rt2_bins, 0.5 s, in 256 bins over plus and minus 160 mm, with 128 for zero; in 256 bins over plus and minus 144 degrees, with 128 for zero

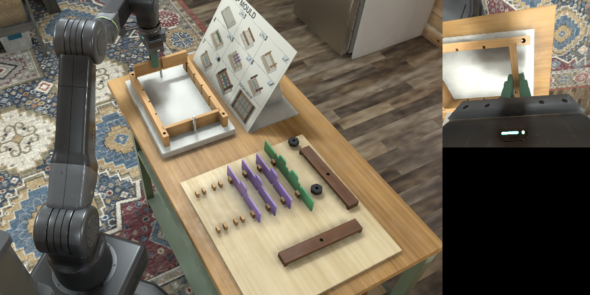R 723 61 114, 0 0 -100, 74 68 0, 11. Base. Camera -395 -523 1084, 63 20 -75, 30 -96 -1

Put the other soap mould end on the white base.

0 128 128 118 128 128 128 255 128 128 128
